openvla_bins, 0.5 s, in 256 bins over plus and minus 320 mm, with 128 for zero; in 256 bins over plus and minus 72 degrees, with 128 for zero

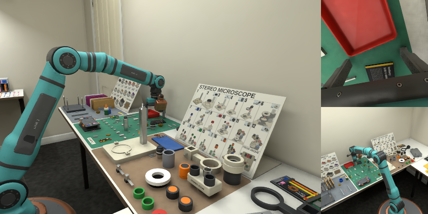R -34 59 1322, -4 97 23, 93 -5 37, 106. Base. Camera 1182, 0 -97 -24

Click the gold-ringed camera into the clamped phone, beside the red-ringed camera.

124 127 127 129 129 126 244 128 128 128
